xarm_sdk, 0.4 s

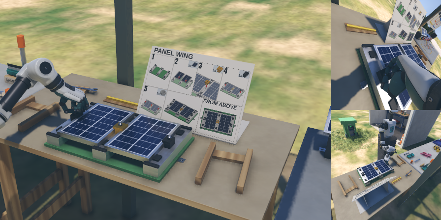R 555 -403 71, 0 1 -100, 64 -77 -1, 1, tips 18 35 105, 19 59 108, 7 44 65, -10 41 57, -22 41 52. Base. Camera -515 -1292 811, 80 39 -47, 45 -90 2
arm.set_servo_cartesian([555.1, -402.6, 70.9, -179.5, -0.5, 39.5])
arm.set_gripper_position(13)
arm.move_thumb(17.8, 35.0, 104.9)
arm.move_index(19.2, 59.0, 108.1)
arm.move_middle(6.6, 43.9, 64.8)
arm.move_ring(-9.6, 41.1, 57.2)
arm.move_little(-21.5, 40.7, 52.4)
base.move(0.0, 0.0, 0.0)

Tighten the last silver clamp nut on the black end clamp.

arm.set_servo_cartesian([555.1, -401.0, 72.1, -179.9, 0.0, 16.1])
arm.set_gripper_position(44)
arm.move_thumb(17.9, 31.8, 105.0)
arm.move_index(19.1, 62.1, 108.4)
arm.move_middle(6.6, 43.9, 65.3)
arm.move_ring(-9.6, 40.2, 57.9)
arm.move_little(-21.6, 40.7, 53.1)
